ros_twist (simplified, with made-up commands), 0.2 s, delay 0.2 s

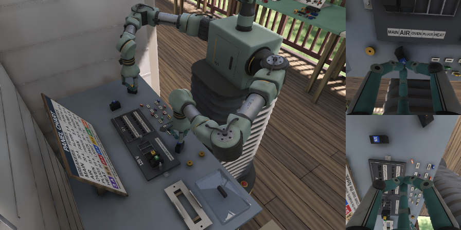R 461 -261 162, -1 0 -100, -94 34 1, 0, tips 0 -7 146, 7 4 146, -6 5 147. L 377 95 79, 0 0 -100, 61 -80 0, 4, tips 0 14 142, 7 -4 140, -7 -4 140. Base. Camera 726 704 901, -33 -64 -69, -89 46 -1

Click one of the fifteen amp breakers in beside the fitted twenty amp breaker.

right_twist: {linear: {x: -0.030, y: -0.211, z: -0.006}, angular: {x: -0.01, y: -0.03, z: 0.62}}
right_gripper: {position: 0.000}
right_thumb: {thumb_x: 0.000, thumb_y: 0.000, thumb_z: 0.000}
right_index: {index_x: 0.000, index_y: 0.000, index_z: 0.000}
right_middle: {middle_x: 0.000, middle_y: 0.000, middle_z: 0.000}
left_twist: {linear: {x: 0.000, y: -0.002, z: 0.000}, angular: {x: 0.00, y: 0.00, z: 0.00}}
left_gripper: {position: 0.028}
left_thumb: {thumb_x: 0.000, thumb_y: 0.000, thumb_z: 0.000}
left_index: {index_x: 0.000, index_y: 0.000, index_z: 0.000}
left_middle: {middle_x: 0.000, middle_y: 0.000, middle_z: 0.000}
cmd_vel: {linear: {x: 0.000, y: 0.000}, angular: {z: 0.00}}
